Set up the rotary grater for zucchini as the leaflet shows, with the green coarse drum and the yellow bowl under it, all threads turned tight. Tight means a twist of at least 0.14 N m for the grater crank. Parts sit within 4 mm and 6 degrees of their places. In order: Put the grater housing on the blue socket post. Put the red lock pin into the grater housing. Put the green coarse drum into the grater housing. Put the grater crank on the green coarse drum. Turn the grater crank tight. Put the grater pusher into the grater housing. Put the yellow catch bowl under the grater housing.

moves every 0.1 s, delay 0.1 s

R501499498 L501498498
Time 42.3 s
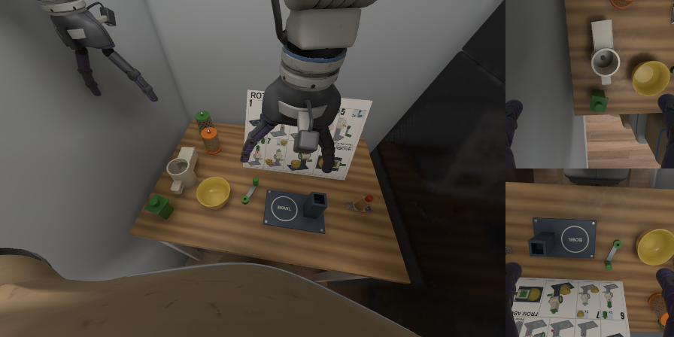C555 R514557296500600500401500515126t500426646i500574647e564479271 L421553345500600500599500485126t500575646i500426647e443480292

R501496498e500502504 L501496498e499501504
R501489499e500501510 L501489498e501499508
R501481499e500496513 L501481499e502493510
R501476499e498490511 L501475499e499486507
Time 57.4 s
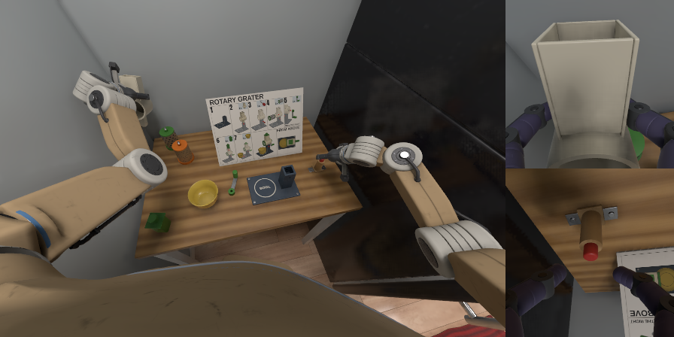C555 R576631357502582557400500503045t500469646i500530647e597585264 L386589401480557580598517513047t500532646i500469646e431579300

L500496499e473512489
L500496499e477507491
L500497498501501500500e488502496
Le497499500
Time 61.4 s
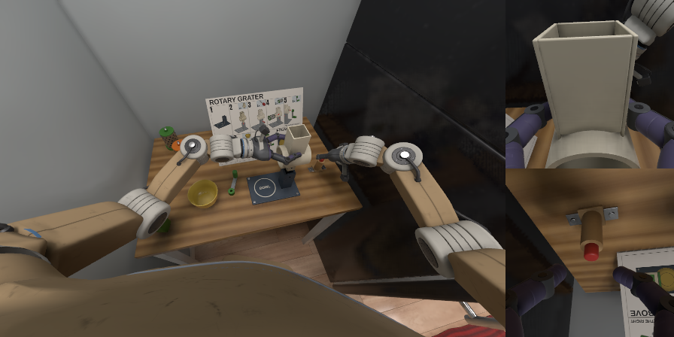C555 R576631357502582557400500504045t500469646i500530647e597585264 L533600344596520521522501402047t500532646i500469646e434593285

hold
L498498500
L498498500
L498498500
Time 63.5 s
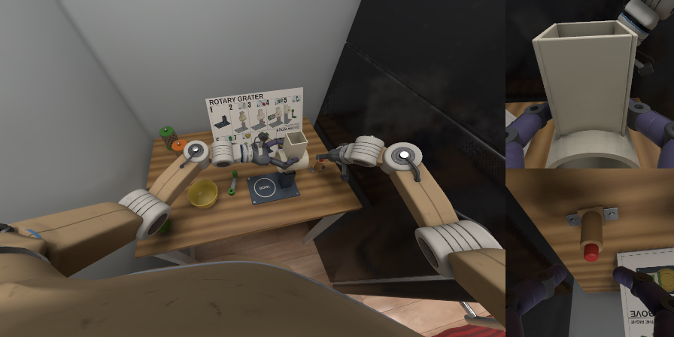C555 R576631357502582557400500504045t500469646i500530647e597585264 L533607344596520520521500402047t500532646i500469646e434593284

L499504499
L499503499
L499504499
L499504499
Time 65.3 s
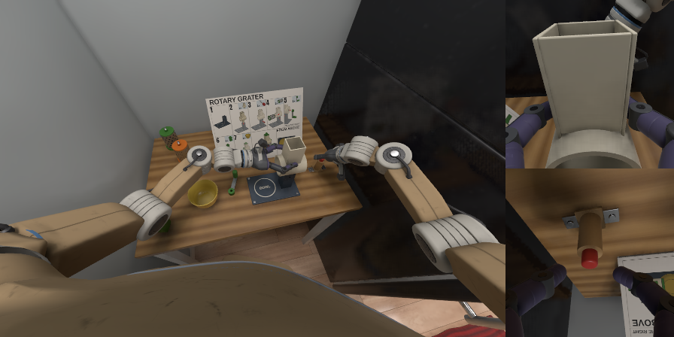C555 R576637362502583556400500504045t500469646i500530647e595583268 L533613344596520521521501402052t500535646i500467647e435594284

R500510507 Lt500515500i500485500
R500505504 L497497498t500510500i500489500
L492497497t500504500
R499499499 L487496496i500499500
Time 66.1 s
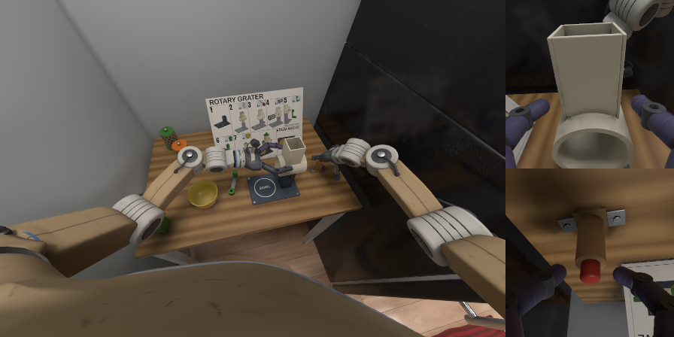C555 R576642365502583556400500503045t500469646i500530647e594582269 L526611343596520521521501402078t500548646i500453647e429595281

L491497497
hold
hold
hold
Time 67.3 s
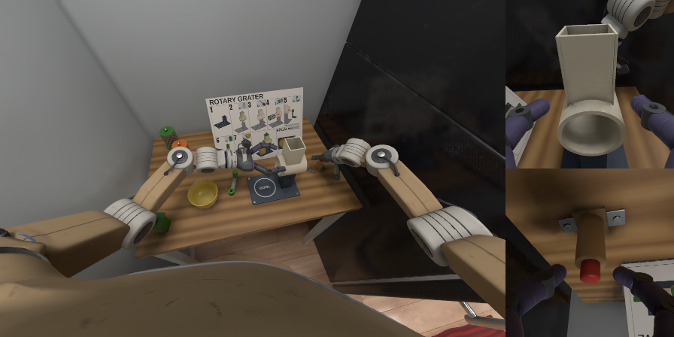C555 R576642365502583556400500504043t500470646i500530647e594582269 L520611342595521522523499403079t500548646i500453647e424598277

R499498498t500512500i500487499 L458507514492471508500
R499498498500499500500t500503500i500497499 L452507518492467508500
Rt500507498i500489496 L448506522492467507500
Rt500514494i500478491 L449505525493469506500
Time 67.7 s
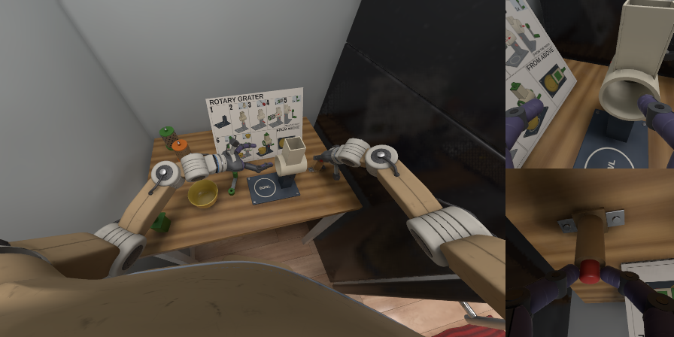C555 R576642365502583556400500504018t500482646i500517646e594582269 L504614349579534552556494418091t500554646i500447647e421602265

R500499500t500522490i500468484 L449503529494470505500
R500497499t500522489i500469483 L450501531495472505500
R500491499i500470484 L450499532495475505500e506499506
R500484499 L450499532496476504500e504497512
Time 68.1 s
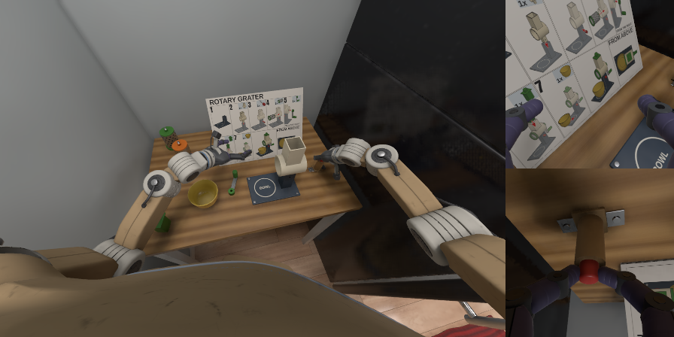C555 R576641365502583556400500503013t500484645i500514645e594582270 L482616361549545575585493448092t500555646i500446647e423604259

R500473499 L448501531497476504500e502496514
R499464497 L448503527497477504500e500496515
R495459492502495499500 L445505525498478503500e498495516
R491462485504489499500 L445508522498479502500e496495516
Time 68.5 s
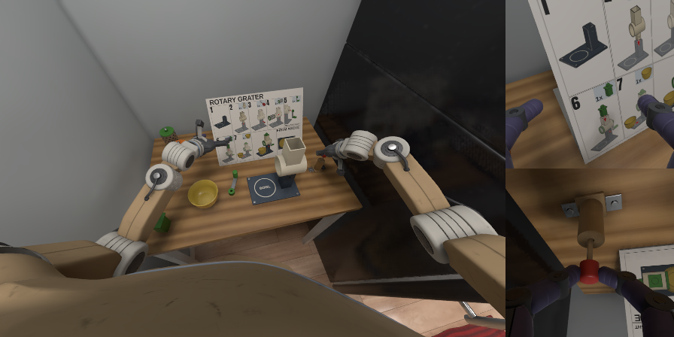C555 R576632365502583556400500503013t500485645i500514645e595581270 L459618375520551584598495480092t500555646i500446647e423603263

R487479473508480499500 L443510519499480502500e495494516
R481500463512472499500 L444511516499481502500e495494515
R478509459515469498500 L444512514500482502500e495494514
R477511458517469497500 L443514513500482502500e496493515
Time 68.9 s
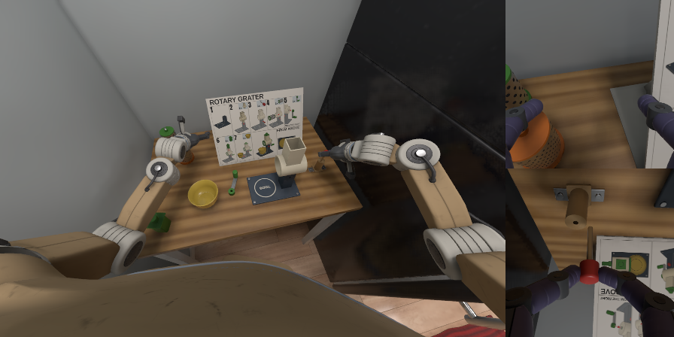C555 R570623355487576564403503477013t500485645i500514645e602586260 L435622383495553584600497508092t500555646i500446647e421601268

R477511461519470495500 L444515512500483502500e497492516
R478511465520471494500 L447514511501484501500e498492518
R480511469521472493500 L454512509501486501500
R481511471523473491500 L463508507501489501500
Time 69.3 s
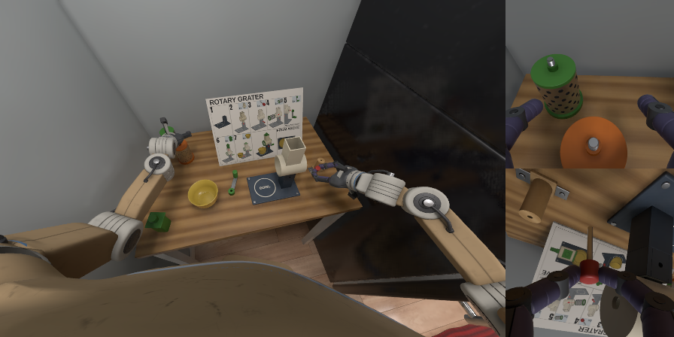C555 R560628340463560571422521441013t500485645i500514645e611590239 L411629389474553581595499531092t500555646i500446647e419598274

R482511474524475490500 L480503504500494501500
R483510476525477490500
R485509480527480490500 L499499499
R486509482528482489500
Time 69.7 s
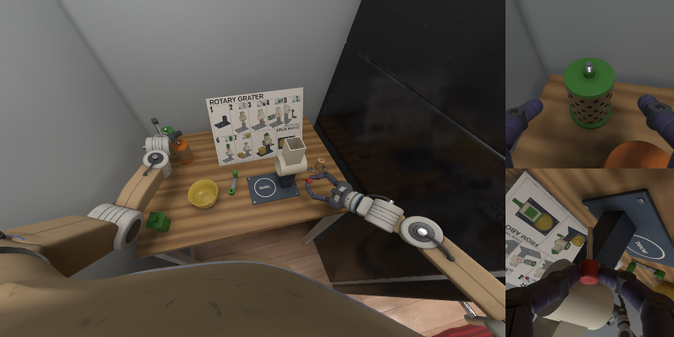C555 R552632329444543571452553430013t500485645i500514645e614590229 L401631391466553578591499541092t500555646i500446647e419596278

R486509485529485489500
R487508488531487489500
R488507491532490490500
R489506492532492490500
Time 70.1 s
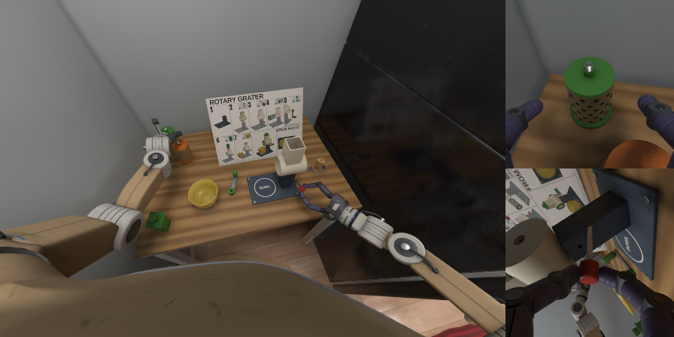C555 R546636323432523570478584451013t500485645i500514645e612592226 L401632391465553578591500541092t500555646i500446647e419596278

R489505493532494490500
R490504494530496491500
R494502496518499494500
R498500498507500498500
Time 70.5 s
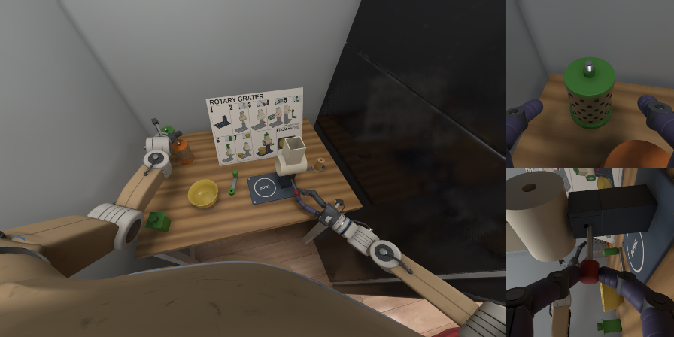C555 R542638320428501569494600493013t500485645i500514645e605596230 L401632391465553578591500541092t500555646i500446647e419596278

hold
R500498499
hold
hold
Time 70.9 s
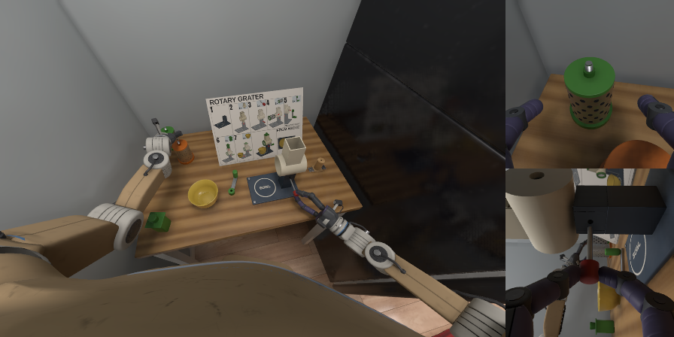C555 R541638320427498569496600499013t500485645i500514645e604597230 L401632391465553578591500541092t500555646i500446647e419596278

R500499499
R500499500 L500498500
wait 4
R500499500
R499499501
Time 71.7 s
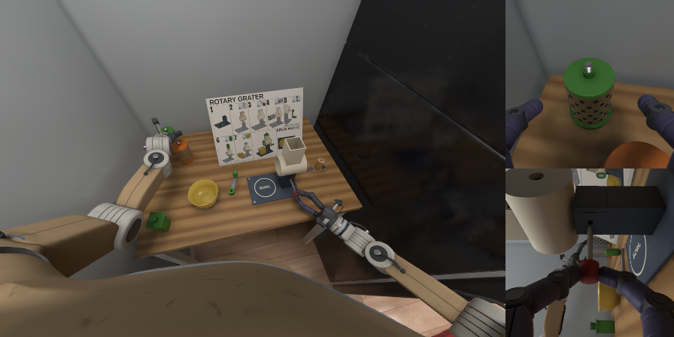C555 R541638320427498569496600499013t500485645i500514645e604597230 L401632391465553578591500541092t500555646i500446647e419596278

R499498502499499500500
R499498502
R500498502
R500499501
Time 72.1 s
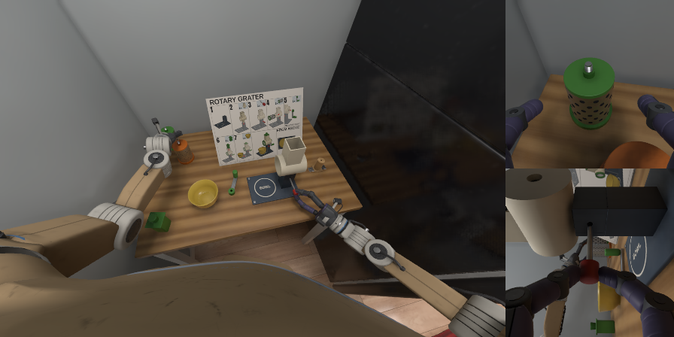C555 R541638321427498568496600498013t500485645i500514645e604597232 L401632391465553578591500541092t500555646i500446647e419596278

R500499501
R499498501
R499498501
R499499502
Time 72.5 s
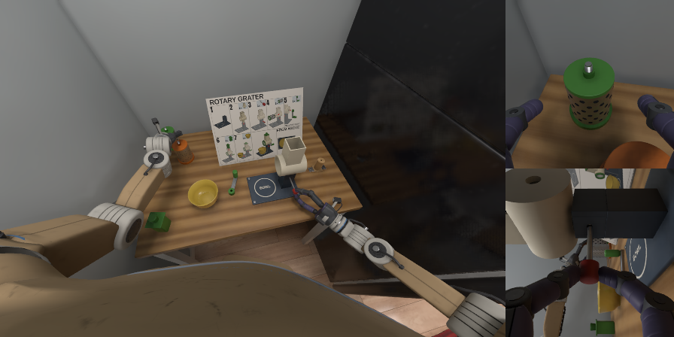C555 R541638322427498568496600498013t500485645i500514645e604597232 L401632391465553578591500541092t500555646i500446647e419596278

R499499502
R499498502
R499499503
R499499504
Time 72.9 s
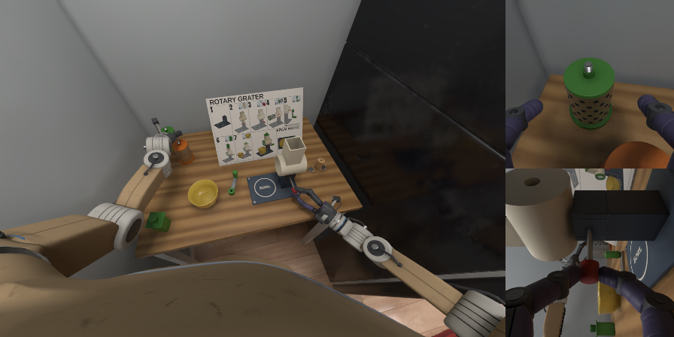C555 R541638323427498568496600498013t500485645i500514645e603597233 L401632391465553578591500541092t500555646i500446647e419596278

R499499504
R499498505
R498498505
R498499504
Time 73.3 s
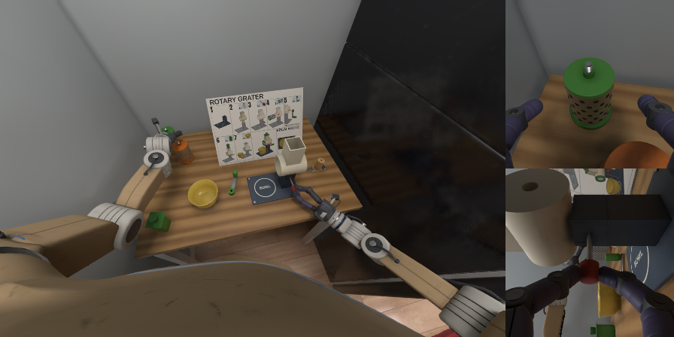C555 R540638326427498568496600498013t500485645i500514645e602597235 L401632391465553578591500541092t500555646i500446647e419596278

R499499504
R499499505
R499499505
R499499505
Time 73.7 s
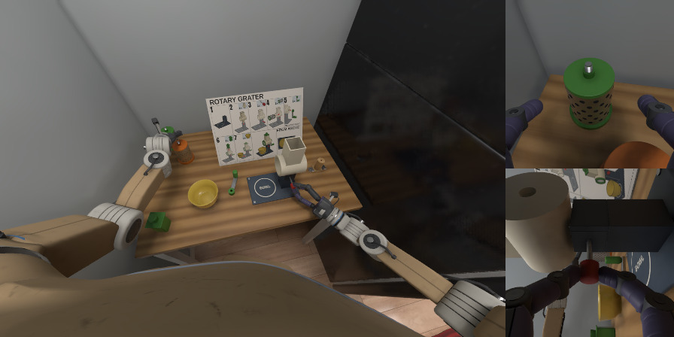C555 R540638328427498568496600498013t500485645i500514645e601597238 L401632391465553578591500541092t500555646i500446647e419596278

R498498504
R498498505
R499499505
R499499505
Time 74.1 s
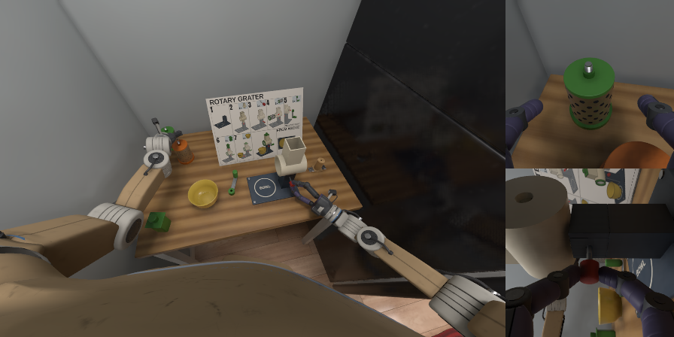C555 R539638330427498568496600498013t500485645i500514645e600597240 L401632391465553578591500541092t500555646i500446647e419596278

R499499504
R499499504
R499498505
R498498505
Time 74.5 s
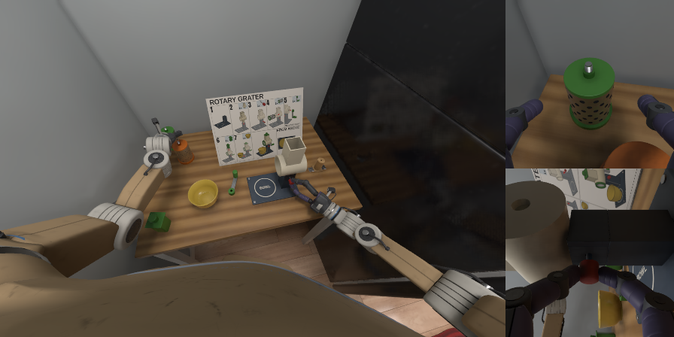C555 R539638333427498568496600498013t500485645i500514645e598597242 L401632391465553578591500541092t500555646i500446647e419596278

R498499505
R499499503
hold
hold
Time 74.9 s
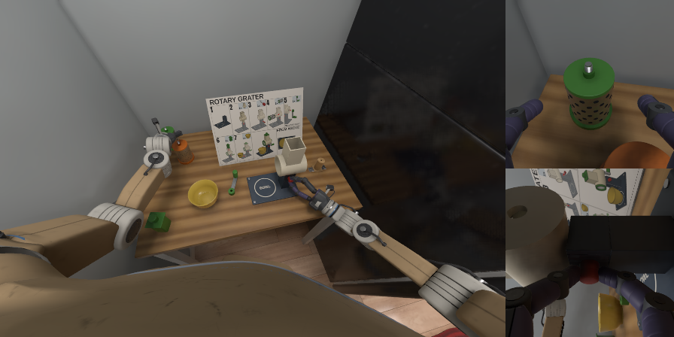C555 R538638335427498568496600498013t500485645i500514645e597597244 L401632391465553578591500541092t500555646i500446647e419596278

Rt500516493i500476488 L497504507
Rt500506498i500491497 L494509515501499501500
Rt500499500i500501500 L492510519
Rt500497500i500503500 L492510517500500500500
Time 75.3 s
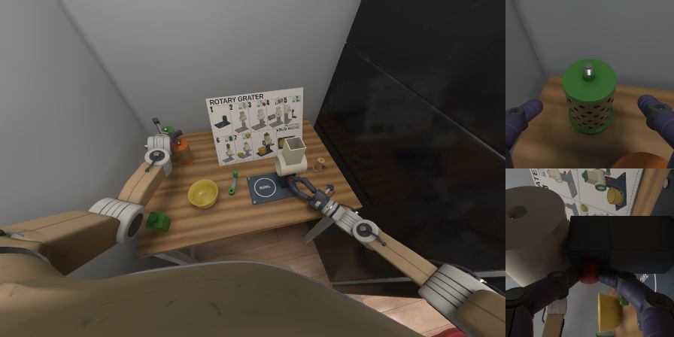C555 R538638335427498568496600498013t500484645i500514645e597597244 L400634395465552578591500541092t500555646i500446647e420594282

Rt500496500i500505500 L493508514
Rt500492500i500509500 L494506511
R502498495t500492501i500508501 L495505509
R504498491t500496501 L497503507
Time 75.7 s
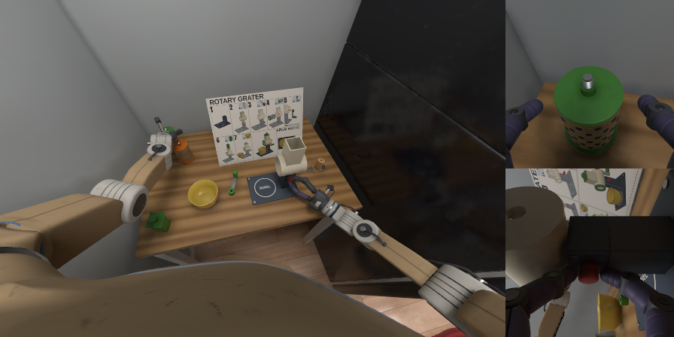C555 R538638335427499568496600498024t500479645i500519646e597597244 L397639401464552578591500542092t500555646i500446647e422588291

R505498488
R506499485 L500498499
R508499482i500501500
R508498480
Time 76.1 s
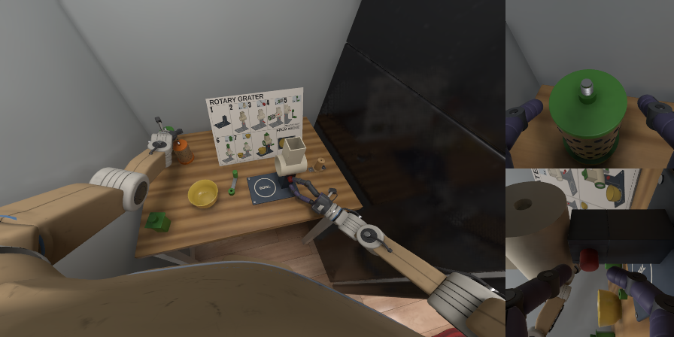C555 R540638330427499568496600498033t500475646i500524646e601597238 L396640404465552578591500541092t500555646i500446647e423583295

R505498487
hold
R500499499
hold
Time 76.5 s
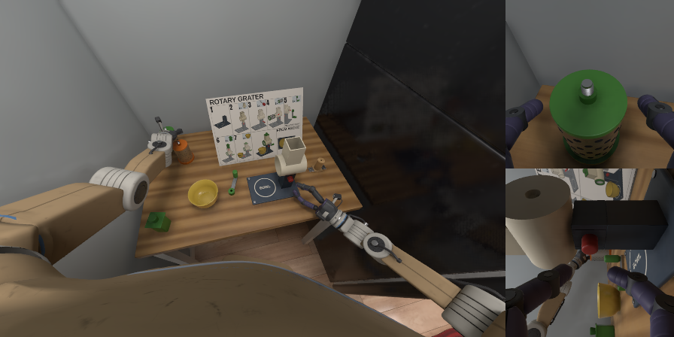C555 R542638326427499568496600498034t500475646i500525646e603596235 L396640404465552578591500541092t500555646i500446647e423583296

hold
hold
L501498497
L501497496
hold
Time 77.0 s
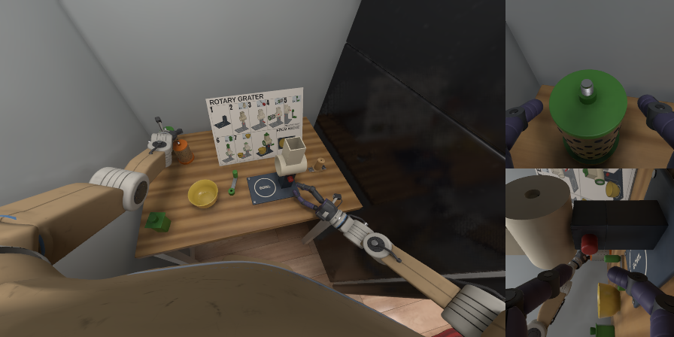C555 R542638326427498568496600498034t500475646i500525646e603596235 L396640404465552578591500541092t500555646i500446647e423584295

hold
hold
R494484495493499507500t500488500i500512500e503500491 L499498499t500484500i500512500
R486469491485499514500t500476500i500523500
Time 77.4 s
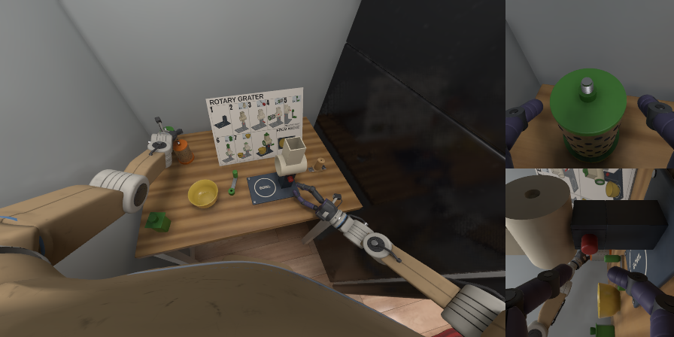C555 R542638326427498568496600498034t500475646i500525646e603596235 L396640403465552578591500541092t500555646i500446647e423584295

R480460489479498518500t500471500i500529500 L499497499i500512500
R476455489476498519500 Lt500497500i500512500
R472454490475499518500 Lt500509500i500503500
R468455491474500516500 L500498498t500499500i500516498
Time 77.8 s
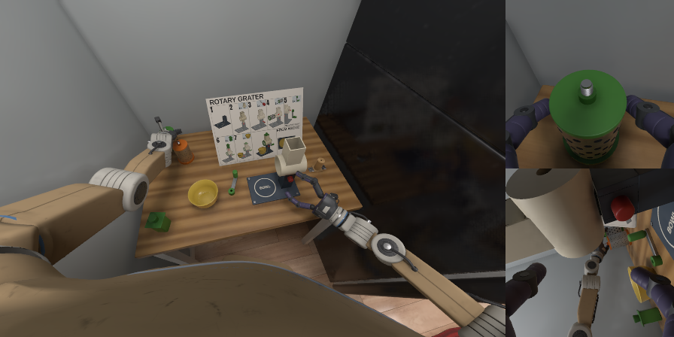C555 R534623322426500567473591469088t500447647i500551647e606596227 L395640404464552578591500542065t500540646i500458647e423584295

R466454494472501515500 Lt500485498i500527494
R469456499472501513500 L500497498t500472495i500539487
R478459506471501511500 L501491498i500536488
R486461514470501510500 L501482498t500471494i500538487
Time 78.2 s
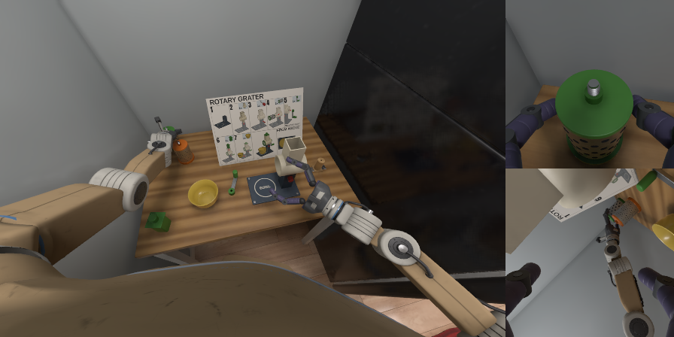C555 R520605320425511566455564438095t500444646i500555647e605597227 L396640404465552578591500541061t500543646i500465646e423584295

R495463521469501509500 L504472498500502500500t500472494
R502466527468501508500 L510463497500504500500
R507468529469502506500 L522457495499507500500i500539487e491509487
R508472526472502505500 L534456493498510500500e493507489
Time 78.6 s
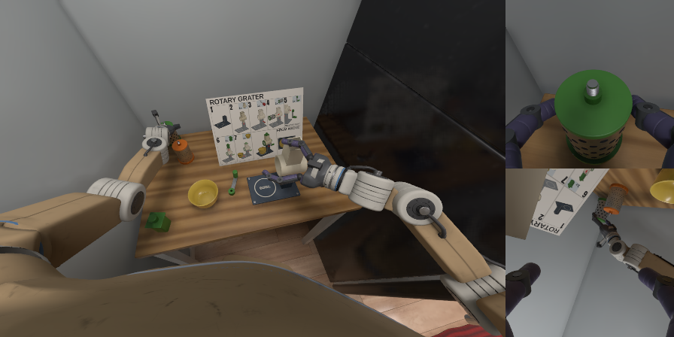C555 R517588330424531557446519418095t500444646i500556647e607585256 L399627403468553579593500538061t500542646i500465646e419589288

R505483514483501503500 L540458490498512501500
R502492504 L544459487499513501500
L546463483499512500500
R501499498 L547467479499512500500
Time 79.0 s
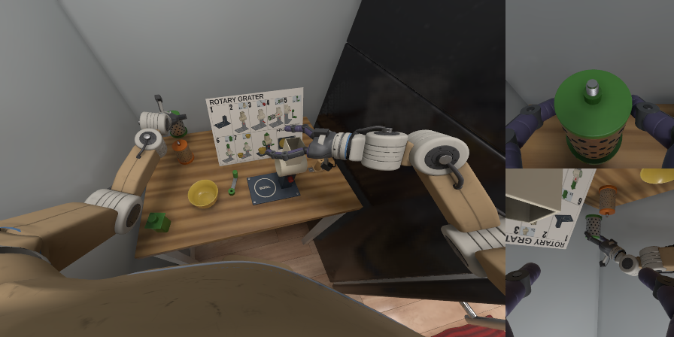C555 R519583335423539551445500417095t500444646i500556647e606579264 L414613399479554581597502523061t500542646i500465646e419592284

L548471476499512500500e505505494
L548474475500511500500
L549476472500510500500
L549477471500510500500
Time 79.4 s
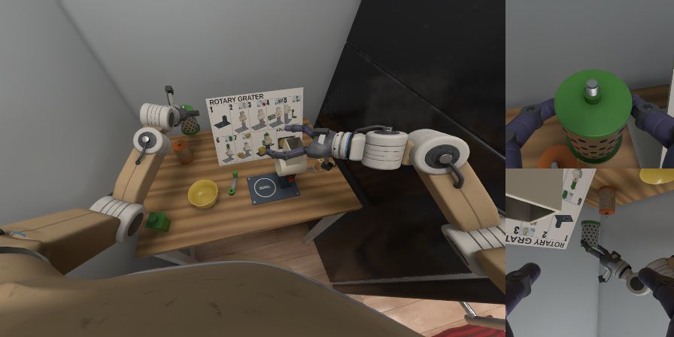C555 R519583335423540551445500417095t500444646i500556647e606579265 L434600390493555583600502507061t500542646i500465646e420595281

L548479471500510500500
L549480470500511499500
L549480469500511499500
L549481468500510499500
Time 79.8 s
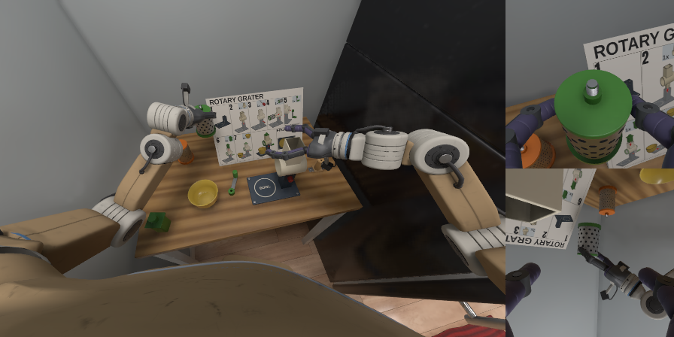C555 R519583335423539551445500417095t500444646i500556647e606579265 L455592378505555583600502492061t500542646i500465646e420595280

L547482467500510499500
L548482467501511499500
L548483466501511499500e509492513
L549484465501511499500
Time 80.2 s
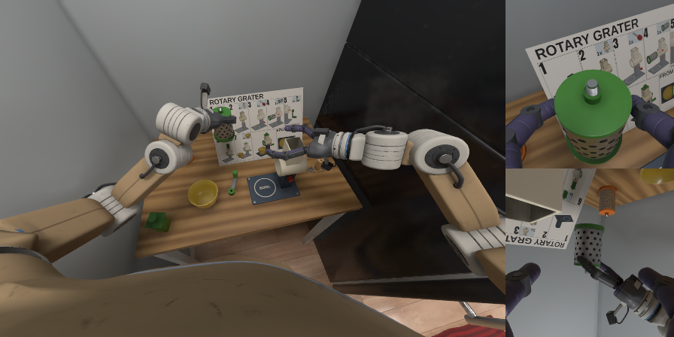C555 R519583336423539551445500417095t500444646i500556647e606579265 L478584362520554582597501476061t500542646i500465646e417589289

L547484466501511499500
L546484467501510499500
L539487472500509499500
L531490478500507499500
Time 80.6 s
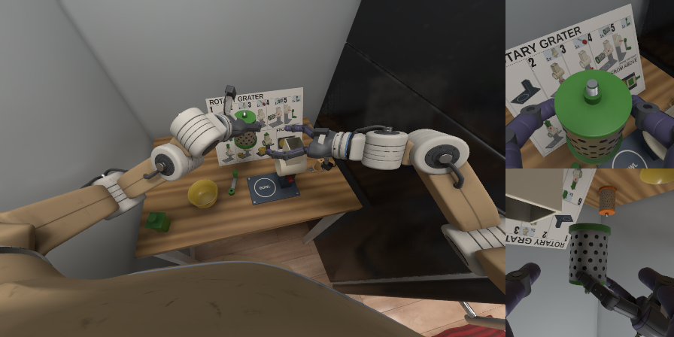C555 R519583336423539551445500417095t500444646i500556647e606579265 L495579350530552580593501464061t500542646i500465646e421585294

L518494486500504499500
hold
hold
hold
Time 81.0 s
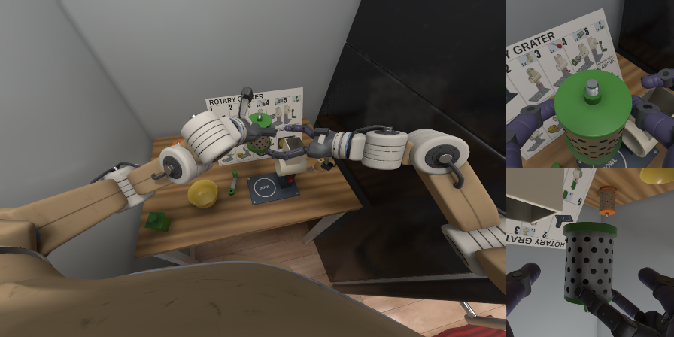C555 R519583336423539551445500417095t500444646i500556647e606579265 L503576345536552578591500458061t500542646i500465646e426583296

hold
hold
L499499499
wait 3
R491503505500500499500
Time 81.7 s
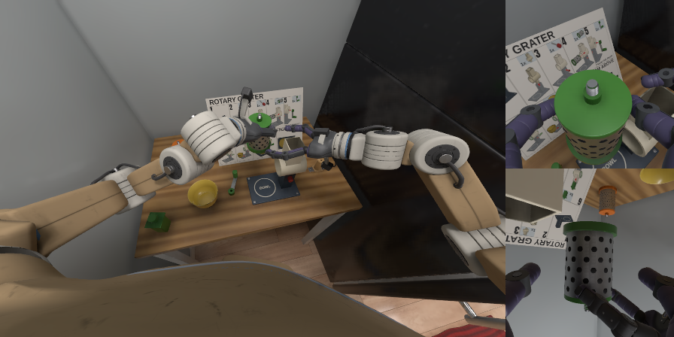C555 R519583335423539551445500417095t500444646i500556647e606579265 L503577345536552577591500458061t500542646i500465646e426584296

R483507510
R478509513
R479509512
R481508511
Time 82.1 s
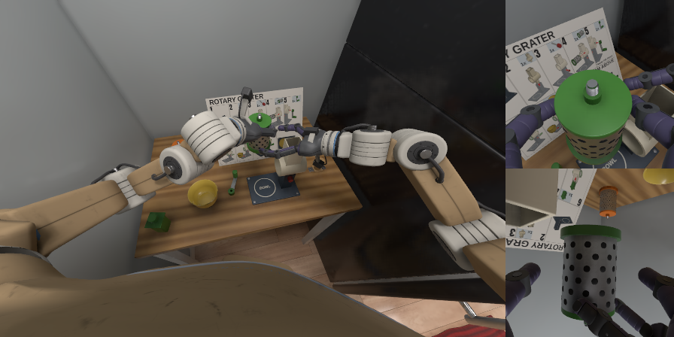C555 R513586339423540550445500416095t500444646i500556647e601580268 L503577345536552577591500458061t500542646i500465646e426584296

R484506508
R488504506
R491503504
R495501502
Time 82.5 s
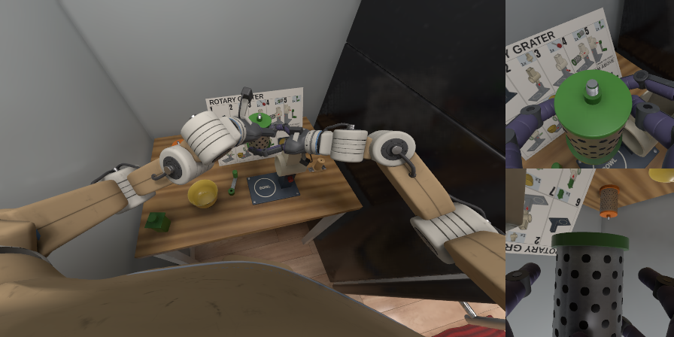C555 R506590344424540550445500416095t500444646i500556647e594581271 L503577345536552577591500458061t500542646i500465646e426584296

hold
hold
hold
Rt500513500i500488500
hold
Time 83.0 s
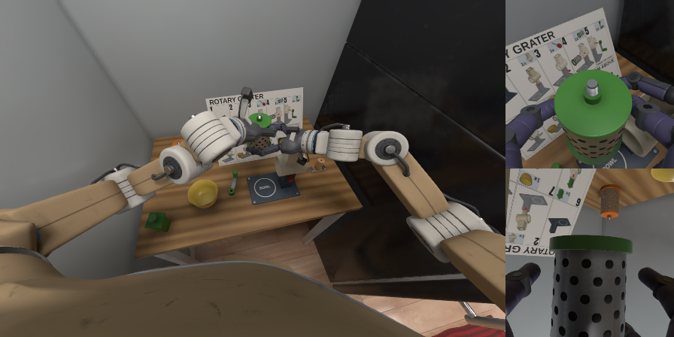C555 R505590345424540551445500417095t500444646i500556647e593581271 L503577345536552577591500458061t500542646i500465646e426584296

Ri500488500
Ri500488500
Rt500502500i500488500
Rt500503500i500489500
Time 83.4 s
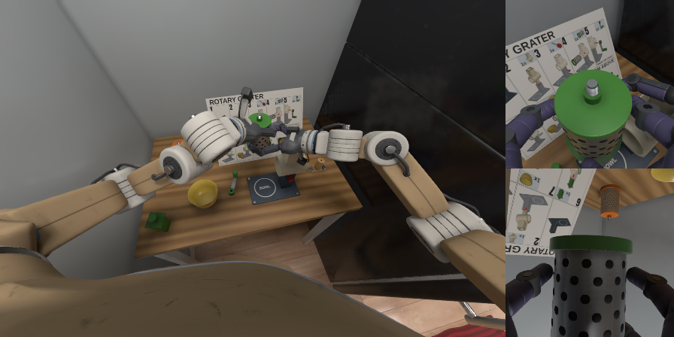C555 R505590345424540551445500417069t500456646i500542647e594581271 L503577345536552577591500458061t500542646i500465646e426584296

Rt500506500i500501500
Rt500503500i500492499
Rt500513498i500476494
Rt500522496i500461488
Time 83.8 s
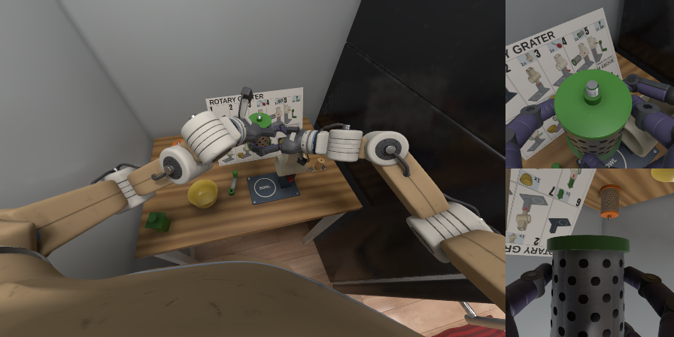C555 R505590345424540551445500417064t500458647i500538647e594581271 L503577345536552577591500458061t500542646i500465646e426584296

Rt500525494i500461486
Rt500527494i500460486
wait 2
L500499499501501501500t500486498i500521495
Lt500501500i500501500
Lt500502500i500498500
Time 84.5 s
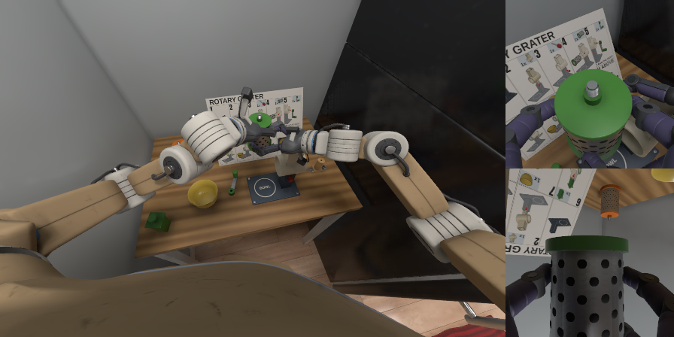C555 R505590345424540551445501417060t500459646i500535646e593581271 L503577345536552578591500458061t500542646i500465646e426584296

L499499498500500499500t500503500i500496500
Lt500509500i500487500
L500498498t500514500i500481500
L498495494t500509500i500486500
